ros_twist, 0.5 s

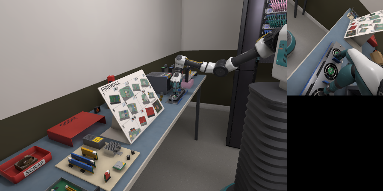R 525 -413 50, 0 0 -100, 31 95 0, 94, tips 15 -8 124, 24 101 126, 6 102 125, -10 41 60, -22 40 55. Base. Camera 563 854 479, 17 -92 -34, -99 -16 -6

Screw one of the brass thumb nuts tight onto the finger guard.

twist: {linear: {x: -0.001, y: 0.004, z: 0.043}, angular: {x: 0.00, y: 0.00, z: -0.08}}
gripper: {position: 0.095}
thumb: {thumb_x: 0.000, thumb_y: 0.000, thumb_z: 0.000}
index: {index_x: 0.000, index_y: 0.000, index_z: 0.000}
middle: {middle_x: 0.000, middle_y: 0.000, middle_z: 0.000}
ring: {ring_x: 0.000, ring_y: -0.001, ring_z: 0.007}
little: {little_x: 0.001, little_y: 0.000, little_z: 0.006}
cmd_vel: {linear: {x: 0.000, y: 0.000}, angular: {z: 0.000}}
